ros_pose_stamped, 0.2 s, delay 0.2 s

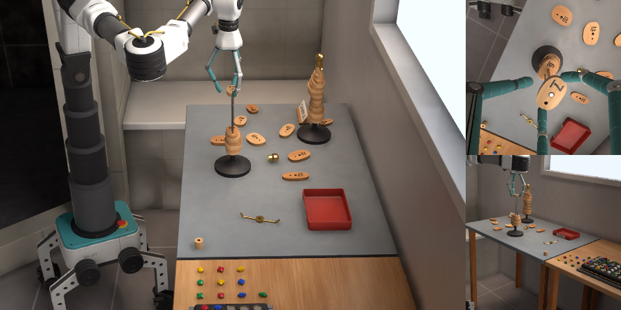R 397 -404 299, -1 0 -100, 92 -38 -1, 52, tips 0 -25 200, 32 17 200, -32 16 200. Base. Camera -366 -2156 1285, 34 77 -54, 91 -41 0
pose: {position: {x: 0.3966, y: -0.4037, z: 0.2989}, orientation: {x: -0.832, y: -0.555, z: 0.004, w: 0.003}}
gripper: {position: 0.0521}
thumb: {thumb_x: 0.0000, thumb_y: -0.0247, thumb_z: 0.1997}
index: {index_x: 0.0324, index_y: 0.0169, index_z: 0.1997}
middle: {middle_x: -0.0322, middle_y: 0.0164, middle_z: 0.2001}
base: {forward: 0.0000, left: 0.0000, turn_left: 0.000}

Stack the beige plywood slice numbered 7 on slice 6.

pose: {position: {x: 0.3962, y: -0.4040, z: 0.2718}, orientation: {x: -0.832, y: -0.555, z: 0.004, w: 0.003}}
gripper: {position: 0.0373}
index: {index_x: 0.0090, index_y: 0.0142, index_z: 0.1948}
middle: {middle_x: -0.0084, middle_y: 0.0138, middle_z: 0.1951}
